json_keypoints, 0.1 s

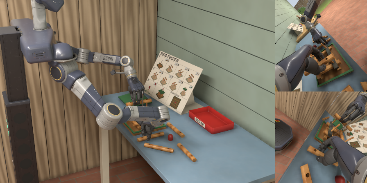R 487 -238 17, 0 11 -99, 0 99 11, 16, tips 15 30 125, 24 61 126, 7 62 125, -10 43 56, -22 41 51. L 510 -29 122, 3 -10 -99, -1 100 -10, 17, tips 15 -29 124, 24 -61 125, 6 -61 125, -10 -41 57, -21 -41 52. Base. Camera -256 -1772 1021, 38 84 -40, 91 -41 1
{"right": {"points": [487.1, -250.5, 136.5, 487.5, -255.9, 15.3, 487.5, -219.8, 19.1], "thumb": [14.5, 30.3, 124.8], "index": [24.0, 61.1, 126.5], "middle": [6.6, 62.1, 125.1], "ring": [-10.0, 43.4, 55.8], "little": [-21.7, 41.4, 51.3]}, "left": {"points": [506.8, -17.3, 241.7, 509.8, -10.6, 120.5, 510.2, -47.2, 124.0], "thumb": [15.2, -29.1, 123.9], "index": [24.1, -60.8, 125.2], "middle": [6.0, -60.8, 125.4], "ring": [-10.0, -41.1, 57.0], "little": [-21.4, -40.9, 51.7]}, "base": [0.0, 0.0, 0.000]}

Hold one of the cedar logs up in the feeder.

{"right": {"points": [487.1, -250.9, 135.4, 487.4, -249.1, 14.9, 487.4, -227.5, 17.2], "thumb": [18.3, 53.3, 117.5], "index": [21.3, 46.1, 121.2], "middle": [5.9, 52.0, 120.4], "ring": [-10.1, 43.7, 55.5], "little": [-21.0, 40.6, 52.1]}, "left": {"points": [507.1, -17.5, 260.0, 510.0, -18.1, 139.5, 510.3, -40.0, 141.7], "thumb": [17.3, -48.3, 117.2], "index": [21.6, -51.8, 121.6], "middle": [5.4, -49.7, 120.5], "ring": [-10.4, -41.4, 56.8], "little": [-21.1, -41.1, 51.4]}, "base": [-0.2, -0.2, 0.000]}
